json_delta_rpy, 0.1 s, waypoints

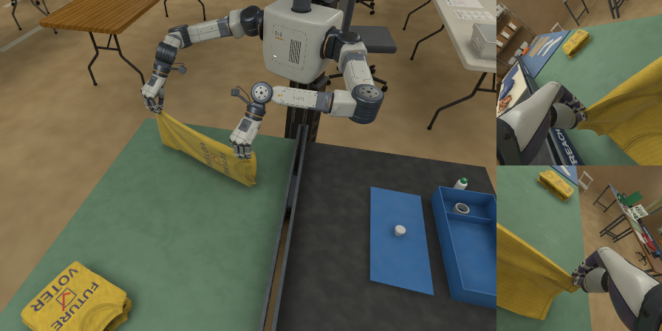R 597 -310 1001, 0 0 -100, 100 -3 0, 0, tips 15 42 125, 22 53 126, 4 52 127, -12 47 122, -28 49 110. L 608 112 1001, 0 1 -100, -100 3 0, 0, tips 17 -39 126, 21 -53 126, 3 -50 126, -12 -47 122, -28 -49 110. Camera 1248 616 1769, -56 -42 -71, -59 81 0

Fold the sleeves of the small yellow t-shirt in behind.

{"right": {"position": {"x": 38.7, "y": -0.4, "z": -29.2}, "rotation": {"roll": 0.0, "pitch": -0.4, "yaw": 0.4}, "thumb": {"thumb_x": 6.3, "thumb_y": 44.4, "thumb_z": -26.4}, "index": {"index_x": -4.0, "index_y": -25.4, "index_z": -13.1}, "middle": {"middle_x": 1.0, "middle_y": -14.3, "middle_z": -8.1}, "ring": {"ring_x": 0.0, "ring_y": 0.8, "ring_z": 0.0}, "little": {"little_x": 0.0, "little_y": 0.3, "little_z": 0.0}}, "left": {"position": {"x": 38.5, "y": -0.6, "z": -28.5}, "rotation": {"roll": -0.1, "pitch": -0.2, "yaw": 0.4}, "thumb": {"thumb_x": 4.7, "thumb_y": -46.0, "thumb_z": -27.7}, "index": {"index_x": -3.7, "index_y": 27.9, "index_z": -14.5}, "middle": {"middle_x": 3.0, "middle_y": 13.6, "middle_z": -8.1}, "ring": {"ring_x": 0.0, "ring_y": -0.2, "ring_z": 0.0}, "little": {"little_x": 0.1, "little_y": 0.0, "little_z": 0.0}}}
